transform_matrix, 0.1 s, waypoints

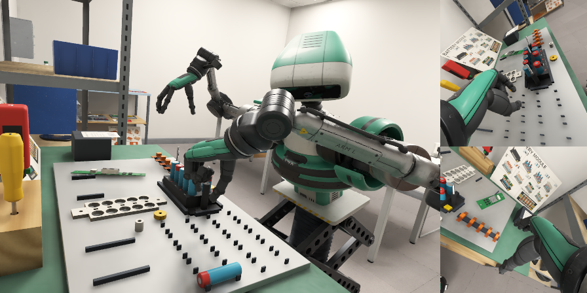R 421 -308 185, 0 0 -100, 100 0 0, 96, tips 15 -12 123, 21 106 124, 4 106 125, -13 107 122, -28 104 102. L 553 154 98, -3 -17 -98, -36 92 -15, 12, tips 15 -28 124, 15 -67 125, 7 -42 72, -10 -41 64, -22 -40 56. Base. Camera 821 587 313, -54 -81 -24, -84 52 13
right matrix: -0.001 1.000 -0.005 0.421 1.000 0.001 0.005 -0.308 0.005 -0.005 -1.000 0.185; gripper: 0.096; thumb: 0.015 -0.012 0.123; index: 0.021 0.106 0.124; middle: 0.004 0.106 0.125; ring: -0.013 0.107 0.122; little: -0.028 0.104 0.102
left matrix: -0.933 -0.360 -0.030 0.553 -0.349 0.921 -0.174 0.154 0.090 -0.152 -0.984 0.098; gripper: 0.012; thumb: 0.015 -0.028 0.124; index: 0.015 -0.067 0.125; middle: 0.007 -0.042 0.072; ring: -0.010 -0.041 0.064; little: -0.022 -0.040 0.056
base: 0.000 0.000 0.000

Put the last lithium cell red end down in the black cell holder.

right matrix: 0.000 1.000 -0.001 0.422 1.000 0.000 0.000 -0.308 0.000 -0.001 -1.000 0.184
left matrix: -0.895 -0.186 0.406 0.566 -0.216 0.976 -0.030 0.219 -0.390 -0.115 -0.913 0.082; index: 0.015 -0.066 0.125; middle: 0.007 -0.043 0.074; ring: -0.010 -0.040 0.066; little: -0.021 -0.040 0.059
